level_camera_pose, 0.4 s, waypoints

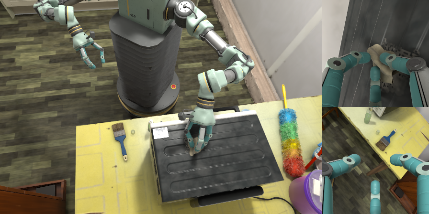R -262 804 637, 48 64 -60, -81 5 -59, 55, tips 0 -36 147, 31 18 147, -31 18 147. L 179 738 226, -10 66 -74, -81 38 45, 19, tips 0 17 146, 16 -9 146, -15 -9 146. Camera 1068, 5 89 46, 100 -6 0
R434701409548564440419505441055t500500500i500500500m500500500 L545685307490566426419538545019t500500500i500500500m500500500

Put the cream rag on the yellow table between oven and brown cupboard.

R434701409548564440420505441056 L537685311490566425419538544020t500501500m500500499
